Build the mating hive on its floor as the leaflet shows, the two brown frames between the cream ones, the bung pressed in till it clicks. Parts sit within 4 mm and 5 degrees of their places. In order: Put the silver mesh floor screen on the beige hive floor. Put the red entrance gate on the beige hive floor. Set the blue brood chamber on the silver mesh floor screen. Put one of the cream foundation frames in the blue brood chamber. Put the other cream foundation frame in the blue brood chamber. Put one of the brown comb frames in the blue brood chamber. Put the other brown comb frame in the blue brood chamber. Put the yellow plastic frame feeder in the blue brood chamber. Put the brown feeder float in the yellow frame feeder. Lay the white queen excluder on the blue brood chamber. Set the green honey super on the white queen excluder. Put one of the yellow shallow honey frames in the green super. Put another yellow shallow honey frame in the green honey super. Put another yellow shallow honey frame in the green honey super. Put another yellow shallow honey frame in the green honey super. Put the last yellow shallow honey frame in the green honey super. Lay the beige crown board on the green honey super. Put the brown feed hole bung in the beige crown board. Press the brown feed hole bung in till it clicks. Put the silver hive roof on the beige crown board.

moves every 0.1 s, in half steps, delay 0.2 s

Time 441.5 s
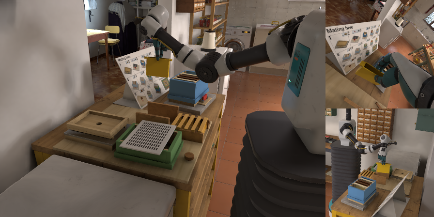C525 R505570557497600501523499597017t515532624i524564625m507564625r489543556l478542551e554564488

B493460462
B493461463
B494465467
B495472473
B496481481
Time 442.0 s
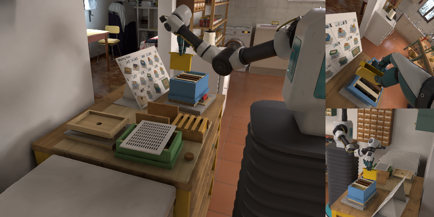C525 R533570586497600501534500594017t515532624i524564625m507564625r489543556l478542551e575564512

B498490490
Rt502515495m499490496
hold
hold
hold
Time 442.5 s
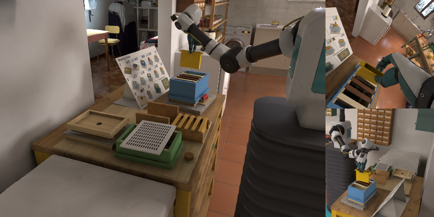C525 R541570592497600502537500593017t515532624i524564625m507563625r489543556l478542551e580564517

hold
hold
hold
hold
R510502502500504498500
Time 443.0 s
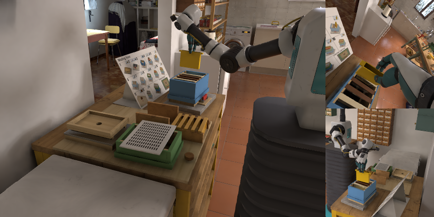C525 R542570593497600501537500593017t515532624i524564625m507563625r489543556l478542551e581564518

R520510512500506498500
R531520525501510496500
R535524528501512496500t500515495m499491496
R531522525501512496500
R523514517501508496500
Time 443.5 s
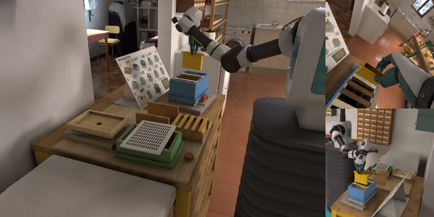C525 R547574597500600502543499590017t515532624i523564625m506563625r489543556l478542551e583564520

R513506507
hold
hold
hold
hold
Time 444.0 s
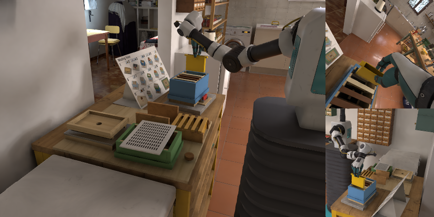C525 R550577600502600502546498589017t515531624i523564625m506563625r489543556l478542551e585564520

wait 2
R499512494502498502500
R498530491
R500550492500498502500
R501562496
R501568496
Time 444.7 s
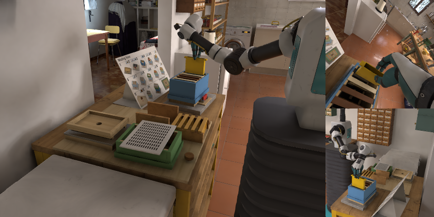C525 R550583599500600502545498589017t515531624i523564625m506563625r489543556l478542551e587567519

R501566496
R501554496
R503540497
R503520497
hold
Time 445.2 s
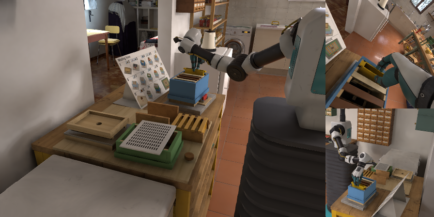C525 R550599599500600502545498589017t515531624i523564625m506563625r489543556l478542551e590573517

hold
hold
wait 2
Rt499515496m500492497
hold
hold
